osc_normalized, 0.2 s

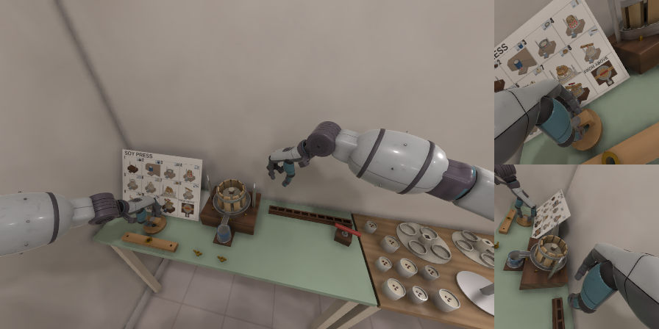R 686 -63 263, 0 0 -100, 62 78 0, 20, tips 22 30 153, 23 86 155, 9 54 92. L 587 490 52, 2 0 -100, -99 11 -2, 23, tips 21 -36 152, 34 -80 154, 9 -80 154. Base. Head 6 38. Camera 155 9 746, 78 8 -62, 11 -99 0

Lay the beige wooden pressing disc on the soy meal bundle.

[0.000, 0.000, 0.000, 0.000, 0.000, 0.000, 0.67, 0.000, 0.000, 0.000, 0.000, 0.000, 0.000, 0.000, 0.000, 0.000, 0.003, -0.003, 0.104, 0.000, 0.000, 0.000, 0.87, 0.002, -0.020, -0.007, 0.000, 0.008, -0.001, -0.001, 0.008, -0.004, 0.000, 0.000, 0.000, 0.000, 0.000]
